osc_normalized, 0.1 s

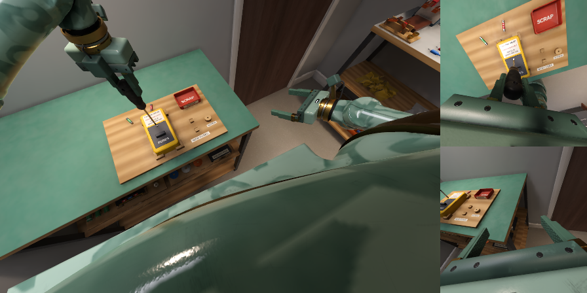R 350 -391 118, 82 35 -44, 40 -91 2, 110. L 500 61 237, 0 0 -100, -49 -87 0, 31. Camera 125 -26 535, 37 -18 -91, -44 -90 0

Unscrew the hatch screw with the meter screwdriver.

[0.000, 0.000, 0.000, 0.000, 0.000, 0.000, -1.00, 0.000, 0.000, 0.000, -0.005, 0.003, -0.336, 0.58]
